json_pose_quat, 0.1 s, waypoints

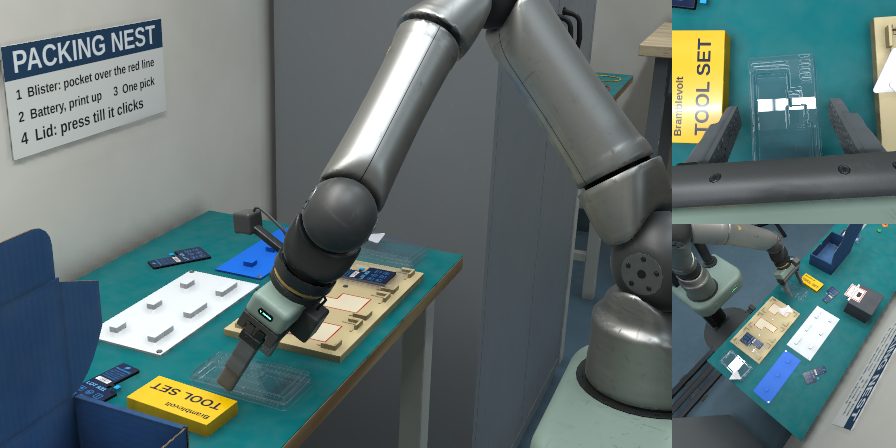R 449 254 30, 50 2 -87, 3 -100 -1, 80. Camera -36 1035 527, 41 -85 -34, -90 -44 1
{"arm": {"position": [0.449, 0.254, 0.030], "rotation": [0.007, -0.966, -0.014, -0.258], "gripper": 0.080}}

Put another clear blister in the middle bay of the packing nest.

{"arm": {"position": [0.449, 0.253, 0.024]}}
